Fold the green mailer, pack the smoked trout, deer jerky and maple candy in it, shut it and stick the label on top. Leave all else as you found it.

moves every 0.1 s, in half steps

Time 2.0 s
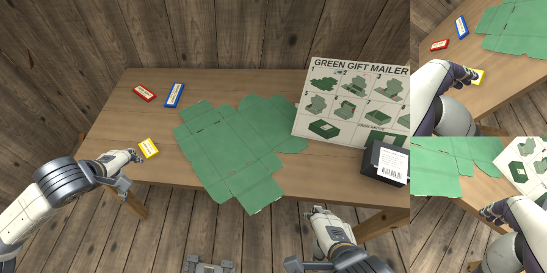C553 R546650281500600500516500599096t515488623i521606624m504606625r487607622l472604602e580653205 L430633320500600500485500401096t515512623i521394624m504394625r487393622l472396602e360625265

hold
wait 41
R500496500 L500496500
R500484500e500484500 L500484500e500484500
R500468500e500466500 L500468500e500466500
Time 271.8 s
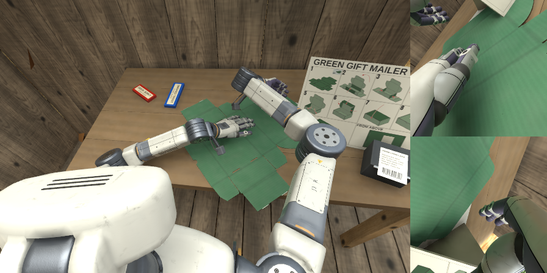C553 R558657406583545468512542590096t515488623i521606624m504607625r487607621l472604602e557623330 L507683383520597513419524447030t555396574i527356597m504347602r483357600l460377585e398660347

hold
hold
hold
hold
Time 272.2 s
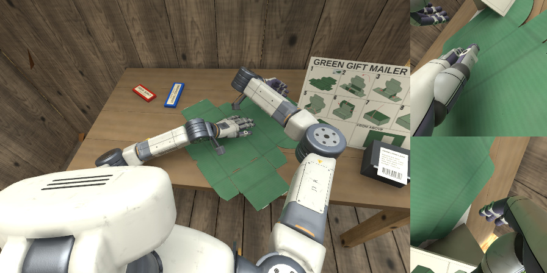C553 R558657406583545468512542590096t515488623i521606624m504607625r487607621l472604602e557623330 L507683383520597513419524447030t555396574i527356597m504347602r483357600l460377585e398660347

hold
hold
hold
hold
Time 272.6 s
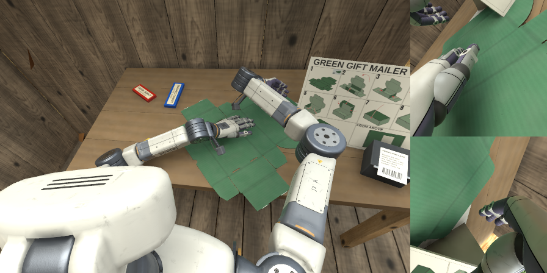C553 R558657406583545468512542590096t515488623i521606624m504607625r487607621l472604602e557623330 L507683383520597513419524447030t555396574i527356597m504347602r483357600l460377585e398660347

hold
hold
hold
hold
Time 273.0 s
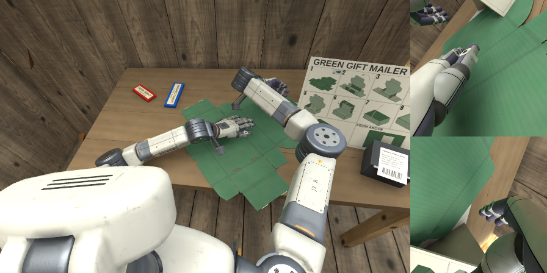C553 R558657406583545468512542590096t515488623i521606624m504607625r487607621l472604602e557623330 L507683383520597513419524447030t555396574i527356597m504347602r483357600l460377585e398660347

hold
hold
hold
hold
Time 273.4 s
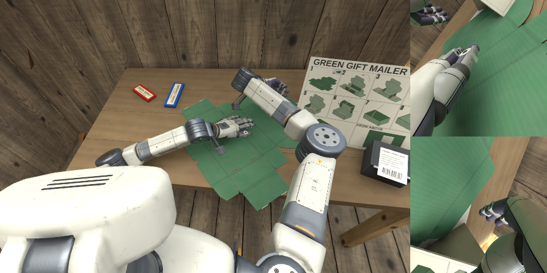C553 R558657406583545468512542590096t515488623i521606624m504607625r487607621l472604602e557623330 L507683383520597513419524447030t555396574i527356597m504347602r483357600l460377585e398660347

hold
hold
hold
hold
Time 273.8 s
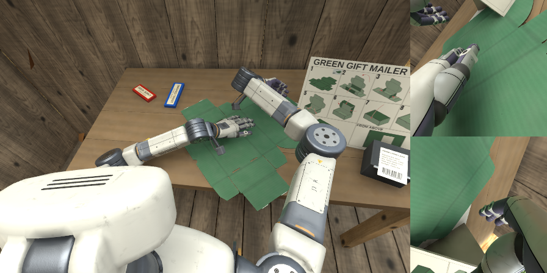C553 R558657406583545468512542590096t515488623i521606624m504607625r487607621l472604602e557623330 L507683383520597513419524447030t555396574i527356597m504347602r483357600l460377585e398660347

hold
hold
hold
R514510481500504500500t500504501i500493501m500495500r500495500l500497502
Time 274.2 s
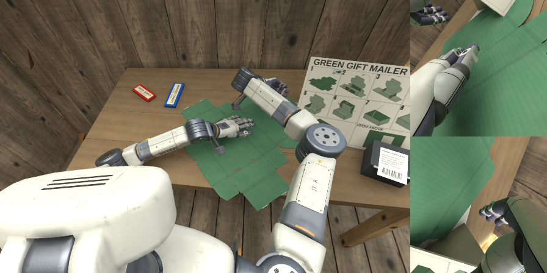C553 R558657406583545468512542590096t515488623i521606624m504607625r487607621l472604602e557623330 L507683383520597513419524447030t555396574i527356597m504347602r483357600l460377585e398660347

R529520464500508500500i500491501
R538520462t500506501i500492501m500495500r500495500
R539514472500504500500t500506500i500494500m499495500r500495500l500497502e535498477
R537508478t500505500i500494500m499495500r500495500l500496502e532494480
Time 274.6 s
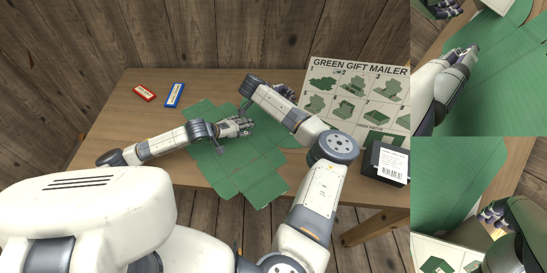C553 R565660400582545465515542589088t515495624i521596625m504600625r487600622l472601604e564625326 L507683383520597513419524447030t555396574i527356597m504347602r483356600l460377585e398661347

R534506483t500505500i500495500m500495500r500495500e526502481
R522502490t500505500i500494500m500495500r500495500
Rt500505500i500494500m500495500r500495500l501498501
Rt500505500i500494500m500495500r500495500
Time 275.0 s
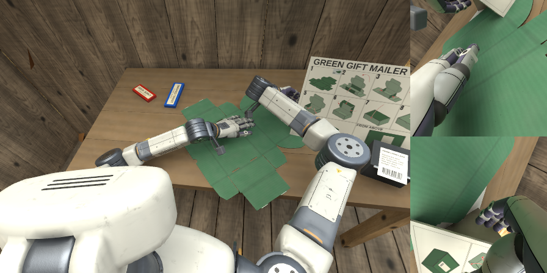C553 R570661397582545465516542589076t515501624i521589625m504594625r487594621l472598606e568625323 L507683383520597513419524447030t555396574i527356597m504347602r483356600l460377585e398660347

Rt500505500i500494500m500495500r500495500l500497501
R500500500t500505500i500494500m500495500r500495500l500496502
Rt500505500i500495500m500495500r500495500l500498501
Rt500505500i500495500m500495500r500495500l500490502
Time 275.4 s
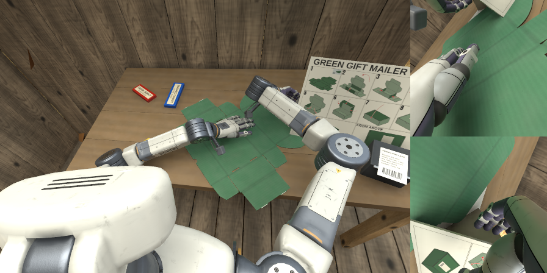C553 R570661397582545464516542589061t515507624i521580625m504587625r487587621l472593608e568625323 L507683383520597513419524447030t555396574i527356597m504347602r483356599l460377585e398660347

Rt500505500i500495500m500495500r500495500l500493502
Rt500504500i500495500m500495500r500495500l500493501
Rt500504500i500495500m500495500r500495500l500496500 Lr499498498
Rt500504500i500495500m500495500r500495500 Lr499497497
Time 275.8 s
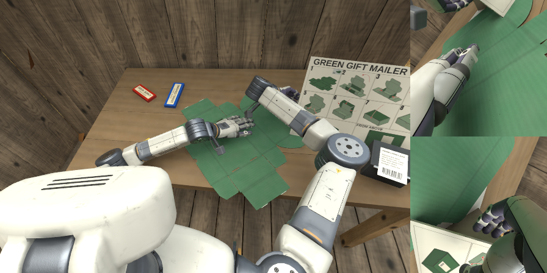C553 R570661397582545464516542589050t515513624i521574625m504581625r488581621l472583610e568625323 L507683383520597513419524447030t555396574i527356597m504347602r483356599l460377585e398660347

Rt500504500i500495500m500495500r500495500l500497500
Rt500504500i500495500m500495500r500495500l500496500 Lr500498497
Rt500504500i500495500m500495500r500495500
Rt500504500i500495500m500495500r500495500l500497500
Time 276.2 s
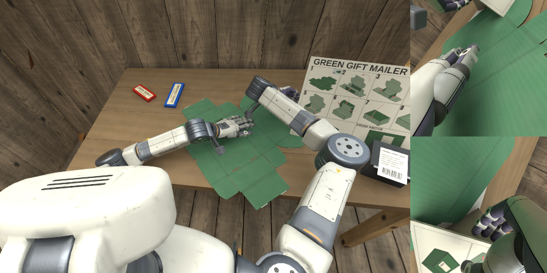C553 R570661397582545464516542589038t515518624i521568625m504574625r488575621l472579610e568625323 L507683383520597513419524447030t555396574i527356597m504347602r482355598l460377585e398660347

Rt500504500i500495500m500495500r500495500l500496500 Lr500498498
Rt500504500i500495500m500495500r500495500
Rt500504500i500495500m500495500r500495500l500496500 Lr500498497
Rt500504500i500495500m500495500r500495500l500496500 Lr500499499
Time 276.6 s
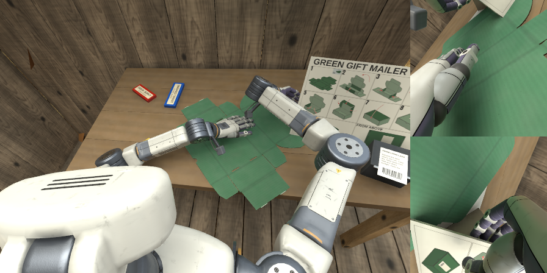C553 R570661397582545464516542589027t515522624i521561625m504568625r488568621l472575610e568625323 L507683383520597513419524447030t555396574i527356597m504347602r482354596l460377585e398660347

Rt500505500i500495500m500495500r500495500l500496500 Lr500501501
Rt500505500i500495500m500495500r500495500l500495500 Lr500502502
Rt500505500i500495500m500495500r500495500l500495500 Lr500501501
Rt499505500i500496500m500495500r500495500l500494500 Lr500501500
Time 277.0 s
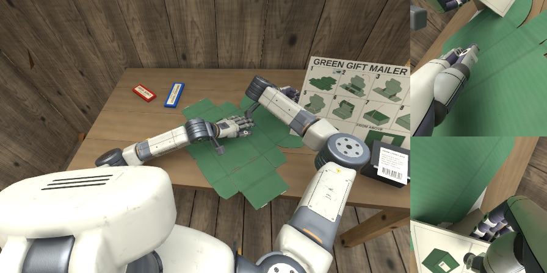C553 R570661397582545465516542589016t516528624i521556626m504561625r488562622l472568610e568625323 L507683383520597513419524447030t555396574i527356597m504347602r482355597l460377585e398660347

Rt499505500i500500499m500495500r500495500l500494500
Rt500505500m500495500r500495500l501494500
Rt500505500m500495500r500495500l501494500
Rt500505500m500495500r500495500l500494500
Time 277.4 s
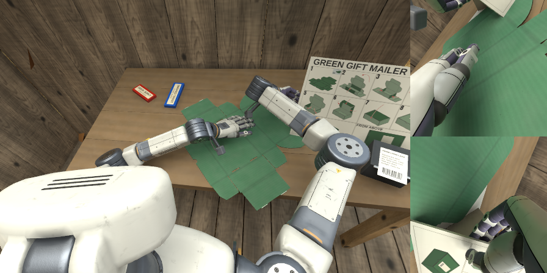C553 R570661397582545464516542589007t515534624i521556625m504556626r487556622l473561610e568625323 L507683383520597513419524447030t555396574i527356597m504347602r482356597l460377585e398660347

Rt500505500i500501501m500500499r500500499l500494500
Rt500505500r500501500l500494500
Rt500502500m500499500r500499500l500495499
Rt501508497i500495498m500496499r500499500l501498499
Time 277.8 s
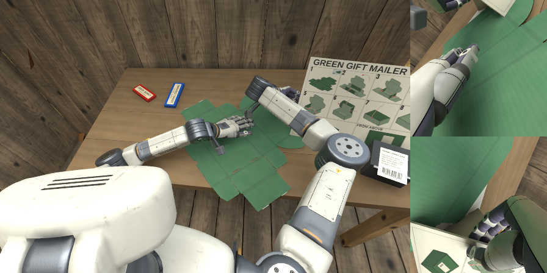C553 R570661397582545464516542589003t515538625i521557626m504555625r487555622l472555610e568625323 L507683383520597513419524447030t555396574i527356597m504347602r482356597l460377585e398660347

Rt502517493i499491496m500494498r500497499l501497499
Rt502523490i499489495m500493497r501497499
Rt502521491
Rt502521491i500492497m501493497
R502492501502500501500r500497499l501496499
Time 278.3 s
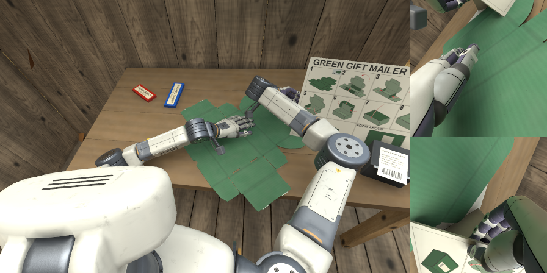C553 R570661397582545464515543589000t515540624i520553624m503553625r488554622l472555610e568625323 L507683383520597513419524447030t555396574i527356597m504347602r482356597l460377585e398660347

R505484503502500504500
R507478504504500505500
R507478504504500505500
R504476505504500505500
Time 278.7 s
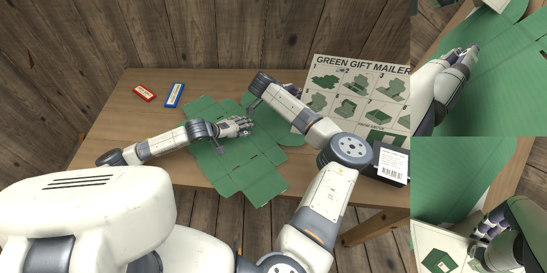C553 R571658398581548465514542590000t516540624i521553624m504553625r488553622l472553610e569623322 L507683383520597513419524447030t555396574i527356597m504347602r482356597l460377585e398660347

R504478505504500505500
R502484504
R502494501
hold
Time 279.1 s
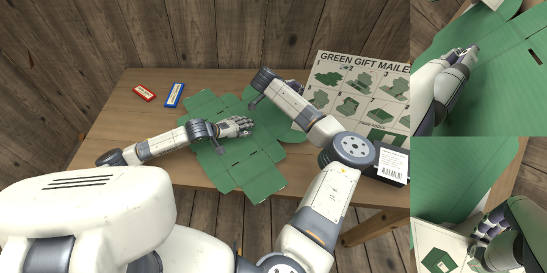C553 R572655399579550466513541590000t516540624i521553624m504552625r488553621l472553609e569622322 L507683383520597513419524447030t555396574i527356597m504347602r482356597l460377585e398660347

hold
hold
hold
hold
hold
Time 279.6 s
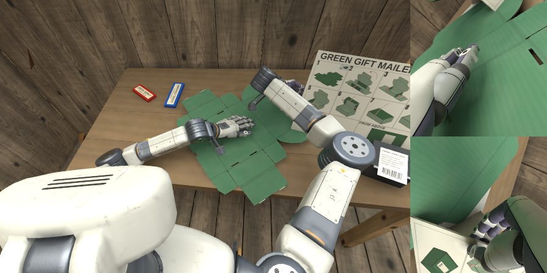C553 R572655399580550466513541590000t516540624i521553624m504552625r488553621l472553609e569622322 L507683383520597513419524447030t555396574i527356597m504347602r482356597l460377585e398660347

hold
hold
Rt501519492i499491496r500497499l500498499
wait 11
Rt500519492
hold
hold
hold
hold
hold
hold
hold
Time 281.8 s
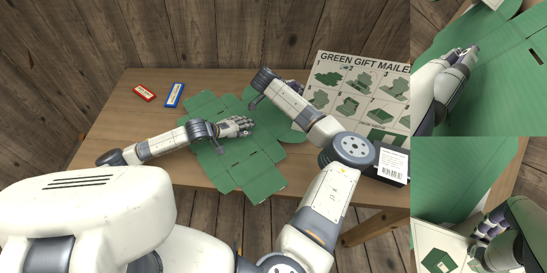C553 R572655399579550466513541590000t516540624i521553624m504552625r487552621l472553609e569622322 L507683383520597513419524447030t555396574i527356597m504347602r482356597l460377585e398660347

hold
hold
hold
hold
hold
hold
Rt499519492m500493496r501497499
hold
hold
hold
hold
hold
hold
hold
hold
hold
hold
hold
hold
hold
hold
hold
hold
hold
hold
Rt499518492
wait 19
Rt498518493m501493496r500497498
hold
hold
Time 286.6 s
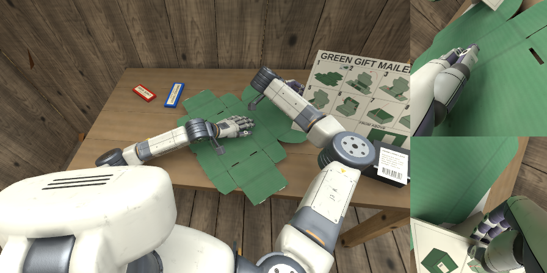C553 R572655399579550466513541590000t515539624i520553624m503552624r487552621l472552609e569622322 L507683383520597513419524447030t555396574i527356597m504347602r482356597l460377585e398660347

hold
hold
hold
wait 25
L495516497500504500500
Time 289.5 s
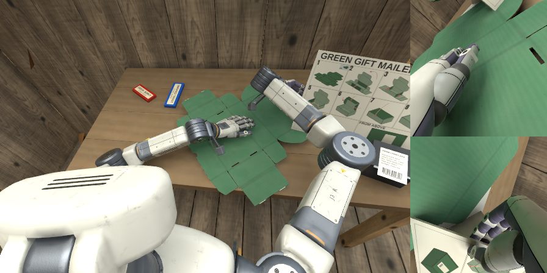C553 R572655399579550466513541590000t515539624i520553624m503552624r487552621l472552609e569622322 L507683383521597513419524447030t555396574i527356597m504347602r482356597l460377585e398660347

L490530494
L490536494500504500500
L493530496r500499500
L495528497499502502500m500503503r500499500
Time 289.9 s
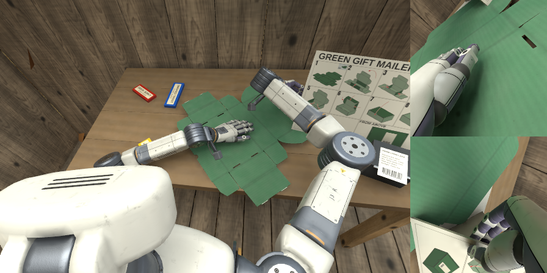C553 R571655399579550466513541590000t515540624i520553624m503552624r487552621l472552609e569622322 L506689382522597513418525449032t555396574i527356596m505343598r483353594l460377585e396663345

Rr500499499l499499500 L497524498r499501502
L497522498i500501501r499503504
L497522501m499503504r499502503
L497524501i500502502m499504505
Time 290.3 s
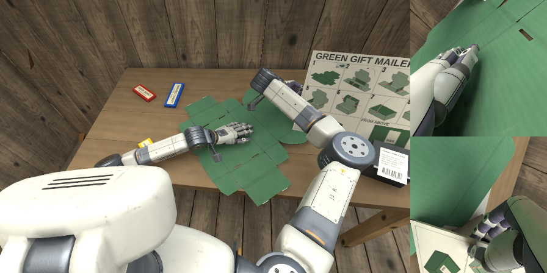C553 R571656399580550466513542590000t515540624i521553624m503552624r487552620l471552609e569622322 L506692382522597513417526450032t555396574i527355595m505343597r482353595l460377585e395665344

L496524500i500502503m499504506
L496520500m499505507r500503504
Rt498517493i500490496r500499500l501498500 Li499504504m499507509r500504504
Li499504505m498510512
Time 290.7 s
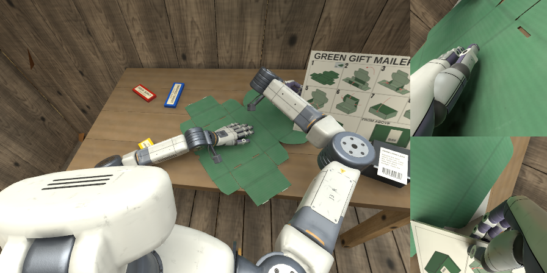C553 R571656399580550466513542590000t515540624i521554624m503552624r487552621l471552610e569622322 L506694382523596514417527450032t555396574i527355595m505342597r482353596l460377585e395666344

Li499504505m498511512
Lm498511512r500505504
Li499504504r500504504
Lm498511511r500505505
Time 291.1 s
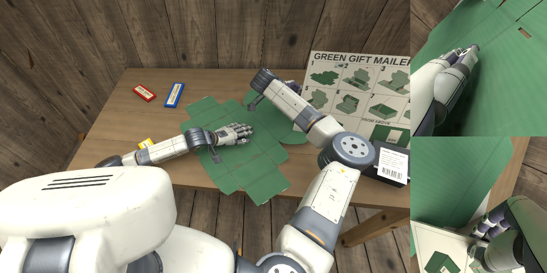C553 R571656399580550466513542590000t516540624i522554625m503552624r487552621l472551610e569622322 L506694382523596514417527451031t555396574i527356597m505344599r482356597l460377585e395666343

Lm498511512
Lm499511512
Lm499511512r500504505
hold
Li500502502
Lr500502502
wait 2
Lm499511511r500502502
hold
Lm499512512
Lm499513513
Lm499514513
hold
Lr501501502
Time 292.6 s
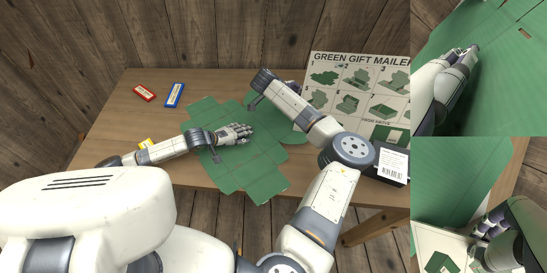C553 R571656399580550466513542590000t516540624i522554625m503552624r487552621l472551610e569622322 L506693382524596515418528451029t555396574i526357597m504346601r482356598l460377585e395666343

Lm499514513
hold
Rt496517493i498489495m501493497l501499499 Li500501502m498514514r500501501
Lm498515514r500502502
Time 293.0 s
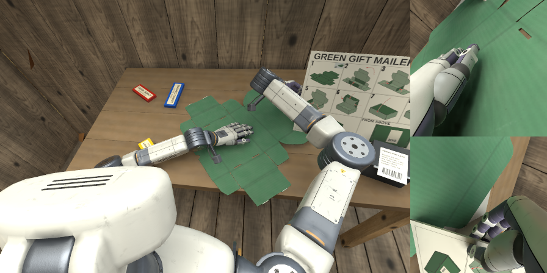C553 R571656399580550466513542590000t516540624i521554625m503552624r487552621l472551610e569622322 L506693382524596515418528451029t555396574i527357598m504346601r483356599l460377585e395666343

Lr500501501
Li501500501r500501500
Lr499500500
Lm499515514r499500500
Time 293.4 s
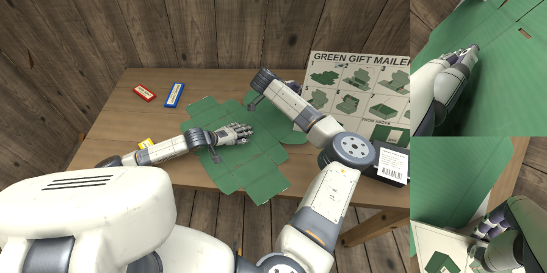C553 R571656399580550466513542590000t516540624i520554624m503552625r487552621l472552609e569622322 L506693382524596515418528451029t555396574i527357598m504346601r482356598l460377585e395666343

Lr500500501
Lr500500499
Li500500499
hold
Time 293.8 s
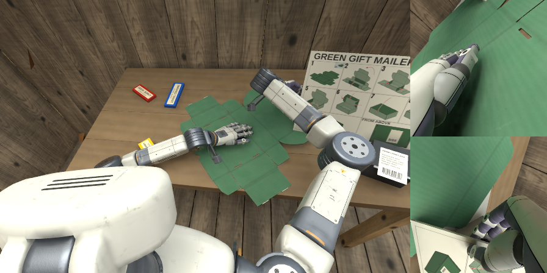C553 R571656399580550466513542590000t516540624i520554624m503552625r487552621l472552609e569622322 L506693382524596515418528451029t555396574i527357598m504346601r482356599l460377585e395666343

Lm499515514r500499498
Li500499498m499515514
Lr500498497
Li500499497m499515514
Li500499497r500498496
Li500499496r500498496
Li500498495
Li500497494
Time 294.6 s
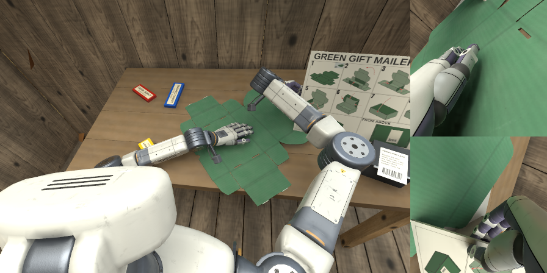C553 R571656399580550466513542590000t516540624i520554624m503552625r487552621l472552609e569622322 L506693382524596515418528451030t555396574i527357595m504346601r482355596l460377585e395666343

Li500499500r501500500
Li500500502m499516515r500500501
Li500502504
Rt496517493i500488495l499498499
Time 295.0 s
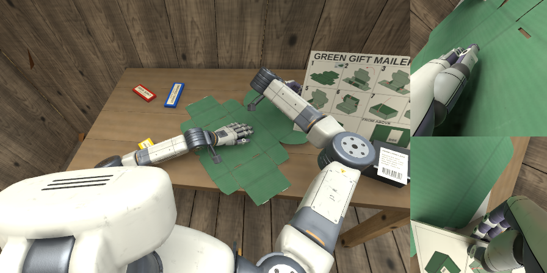C553 R571656399580550466513541590000t516540624i520554624m503552625r487552621l472552609e569622322 L506693382524596515418528451030t555396574i527356596m504346601r482355597l460377585e395666343

Li500501501m499516516r500501501
hold
Li500499499
Li499500500m499517516
Li500501500m499518516
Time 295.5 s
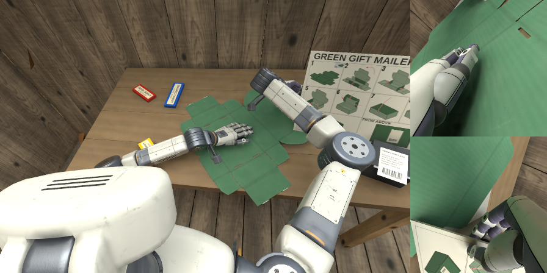C553 R571656399580550466513541590000t516540624i522553625m503552625r487552621l471551609e569622322 L506693382524596515418528451030t555396574i527356596m504346601r482355598l460377585e395666343

hold
Lm499517515
Rr501500500l501499500 Lm499516515
Lm499517515
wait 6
Lm499518516
hold
hold
hold
hold
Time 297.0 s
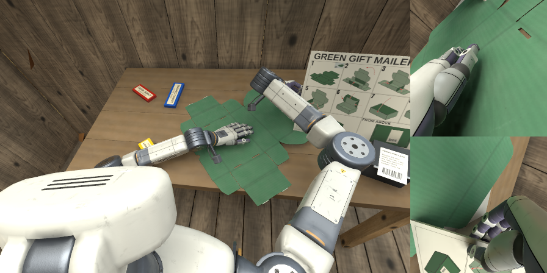C553 R571656399579550466513541590000t515540624i521553624m503552625r488552621l472551609e569622322 L506693382524596515418528451029t555396574i527357596m504346601r482355598l460377585e395666343

hold
hold
hold
Rt495517493i498487494l501498499
hold
hold
hold
Lm499518517
hold
hold
Lm498518516
Lm498517515
hold
Lm499518516
Lm499519516
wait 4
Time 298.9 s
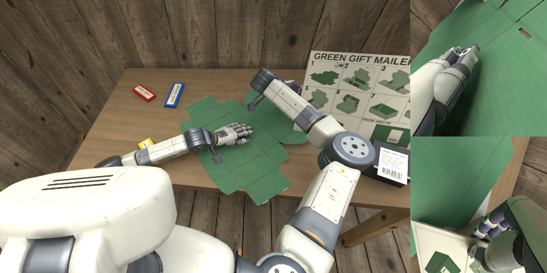C553 R571656399579550466513541590000t515540624i520553624m503552625r488552621l472551609e569622322 L506693382524596515418528451029t555396574i527357596m504347602r482355598l460377585e395666343

Lm499519516
hold
Lm499519517
Rr500499500l500499500
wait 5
L494512499
L494506499m499518516
L496502500
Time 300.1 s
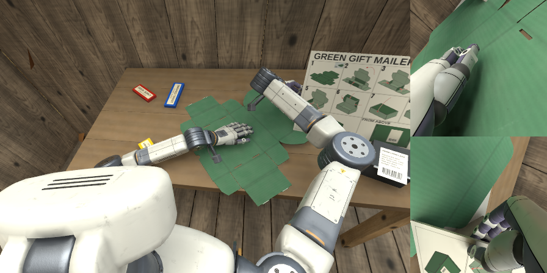C553 R571656399580550466513541590000t515540624i520553624m503552625r488552621l471551609e569622322 L506692382523596514418527450029t555396574i527357596m504348604r482355598l460377585e395665344

L496500500
L496498500
L496496500
L496494500
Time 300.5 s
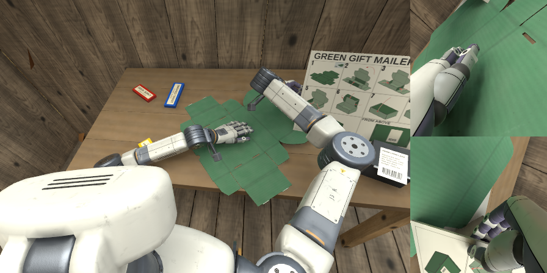C553 R571656399580550466513541590000t515540624i520553624m503552625r488552621l471551609e569622322 L506690382522596514417526450026t555396574i527357596m504353609r482355598l460377585e395664344

L497492498m498513510
L497492498
L497488501m499508507
Rr500498499 L497476501m500506505
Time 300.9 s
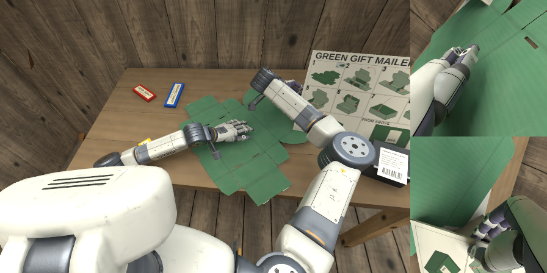C553 R572655399580550466513541590000t515540624i520553624m503552625r488552621l471551609e569622322 L506688382522597513417526450024t555396574i527357596m503357612r482355598l460377585e395663345

L498466499m500504503
L498474499m500501500
Lm501498499
Lm501496497
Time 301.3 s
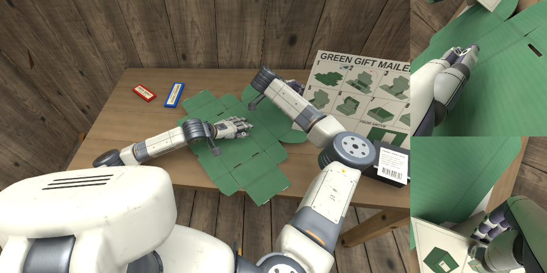C553 R572655399579550466513541590000t514540624i520553624m503552625r488552621l471551609e569622322 L505683382521597513417525449024t555396574i527357596m503357613r482355598l460377585e396661347

Lm501496497
Lm501495495
Lm501495495
Lm500493493
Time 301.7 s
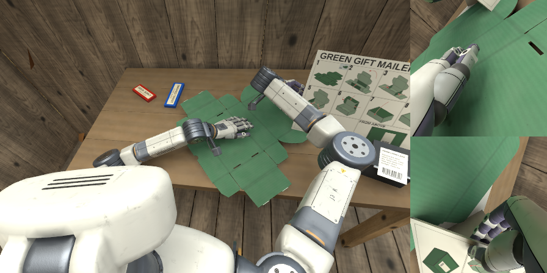C553 R572655399579550466513541590000t514539624i520552624m503552625r488552621l471552609e569622322 L505683382521597512417524449027t555396574i527357596m505351607r482355598l460377585e396661347

L501498498m500495494
Lm500497496
hold
hold
hold
